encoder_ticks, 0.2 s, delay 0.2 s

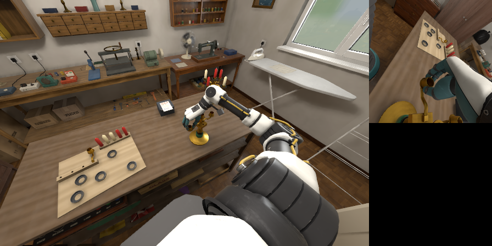R joints 7 63 105 100 -78 -58, 407 -366 181, 7 8 -99, 31 95 10, 19, tips 15 32 126, 22 67 128, 4 65 129, -10 40 66, -21 39 60. Torso joints 442. Base. Head -37 46. Camera 55 -54 696, 55 -42 -72, -61 -79 0
2131,2770,3243,3188,1157,1387,19,15,32,126,22,67,128,4,65,129,-10,40,66,-21,39,60,442,0,0,2048,1622,2570

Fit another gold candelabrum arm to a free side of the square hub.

2131,2770,3240,3190,1157,1385,26,15,27,126,21,71,128,4,69,129,-10,40,66,-21,39,59,442,0,0,2048,1623,2570
